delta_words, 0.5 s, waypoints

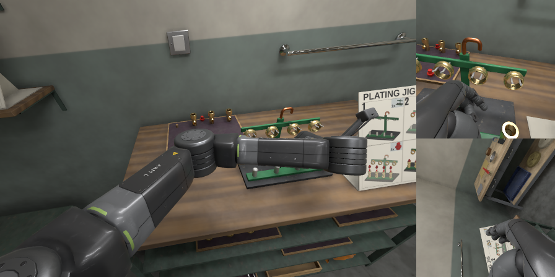R 411 -21 75, 16 -10 98, 90 43 -10, 96, tips 15 -12 123, 21 106 124, 4 106 125, -13 107 122, -28 104 102. L 309 388 413, 55 75 35, 54 0 -84, 30, tips 15 -15 125, 15 -78 126, 6 -43 73, -10 -40 64, -22 -40 58. Base. Head 33 32. Camera 1317, -4 61 79, 100 6 0

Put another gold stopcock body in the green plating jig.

R left 2 up 1 tipaway 0 L left 178 down 18 near 15 cw 3 open 1t500501500i500500500m500500500r500500501l501501502 B500500500 E499500
